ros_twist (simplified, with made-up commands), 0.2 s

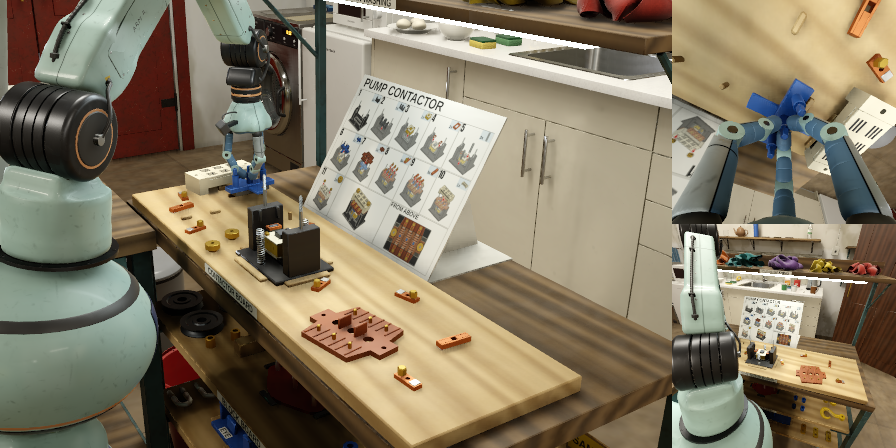R 412 345 81, 0 0 -100, -6 100 0, 7, tips 0 -12 145, 10 6 146, -9 5 146. Base. Camera -238 -1069 589, 48 79 -37, 86 -52 0

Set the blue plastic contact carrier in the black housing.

twist: {linear: {x: -0.024, y: -0.086, z: 0.126}, angular: {x: 0.00, y: 0.00, z: -0.44}}
gripper: {position: 0.021}
thumb: {thumb_x: 0.000, thumb_y: 0.000, thumb_z: 0.000}
index: {index_x: 0.000, index_y: 0.000, index_z: 0.000}
middle: {middle_x: 0.000, middle_y: 0.000, middle_z: 0.000}
cmd_vel: {linear: {x: 0.000, y: 0.000}, angular: {z: 0.00}}
